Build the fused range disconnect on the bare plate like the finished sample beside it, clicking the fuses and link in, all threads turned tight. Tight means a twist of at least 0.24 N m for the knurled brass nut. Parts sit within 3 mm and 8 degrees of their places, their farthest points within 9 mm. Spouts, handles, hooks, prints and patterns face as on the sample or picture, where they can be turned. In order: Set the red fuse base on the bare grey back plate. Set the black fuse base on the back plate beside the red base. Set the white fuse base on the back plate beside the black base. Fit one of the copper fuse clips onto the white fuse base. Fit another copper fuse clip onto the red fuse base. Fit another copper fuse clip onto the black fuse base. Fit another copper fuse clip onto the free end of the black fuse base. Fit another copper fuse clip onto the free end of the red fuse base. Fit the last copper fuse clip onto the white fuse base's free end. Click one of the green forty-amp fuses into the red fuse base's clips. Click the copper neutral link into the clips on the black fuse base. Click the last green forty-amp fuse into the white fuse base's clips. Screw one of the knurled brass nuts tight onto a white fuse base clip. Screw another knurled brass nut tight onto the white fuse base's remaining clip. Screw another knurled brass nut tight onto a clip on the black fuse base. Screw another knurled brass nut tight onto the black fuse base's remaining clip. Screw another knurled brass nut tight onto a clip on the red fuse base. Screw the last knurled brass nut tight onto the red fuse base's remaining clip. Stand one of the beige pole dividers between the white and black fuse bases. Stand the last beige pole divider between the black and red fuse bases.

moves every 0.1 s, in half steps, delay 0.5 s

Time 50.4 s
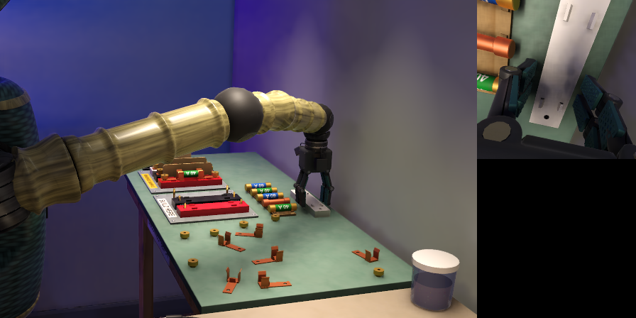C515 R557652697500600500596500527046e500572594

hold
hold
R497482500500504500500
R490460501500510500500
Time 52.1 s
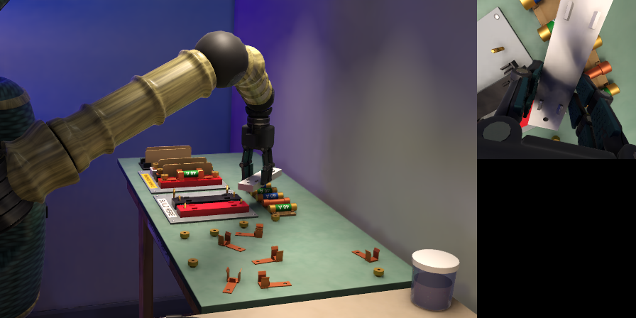C515 R505636703500600500578500437046e488538592

R417508510501530502500
R448514507500520500500
R474520503500512500500
R491512502e501506504
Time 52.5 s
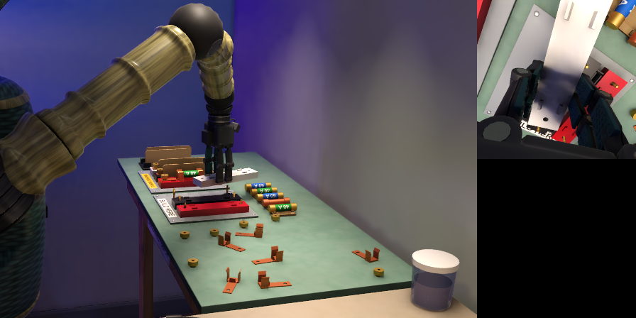C515 R482636706500600499547499412046e473526599

hold
hold
hold
hold
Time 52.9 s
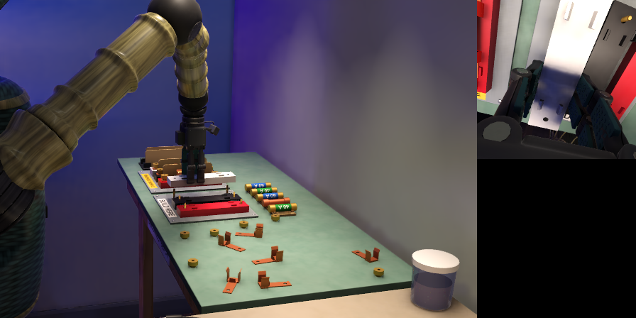C515 R469639708500600499531499405046e465523604

R503502500
R504504499
R503506500
R500508500502500499500
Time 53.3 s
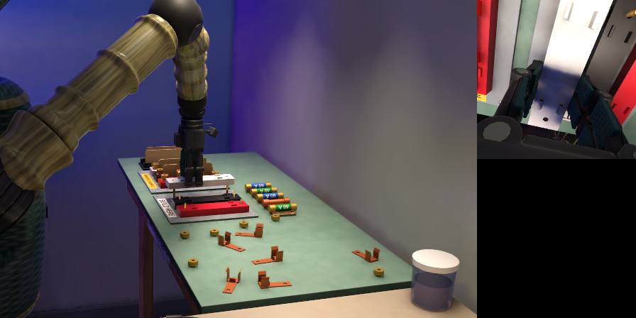C515 R469640708500600500531500405046e466523604

R499508498
R499508498
R500508500
R500510500
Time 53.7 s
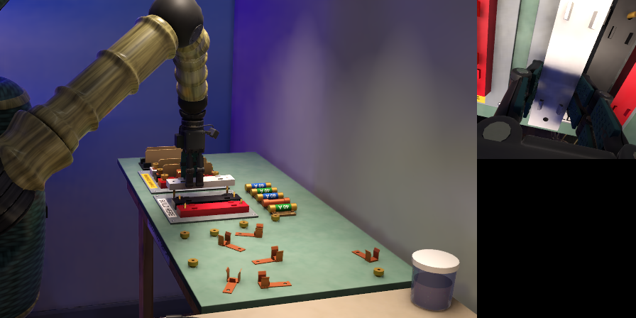C515 R469641708500600500531500405046e466524604

R500510500
R500508500
R500508500
R500508500
